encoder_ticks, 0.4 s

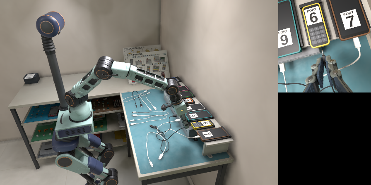R joints 49 44 33 77 -19 47 -15, 638 -290 133, 35 -2 -94, -4 -100 0, 8. Torso joints 292. Base. Camera 191 -1113 871, 18 85 -49, 97 -23 -4
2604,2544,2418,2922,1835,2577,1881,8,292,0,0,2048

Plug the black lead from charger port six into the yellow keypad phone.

2582,2567,2412,2878,1831,2597,1885,0,292,0,0,2048
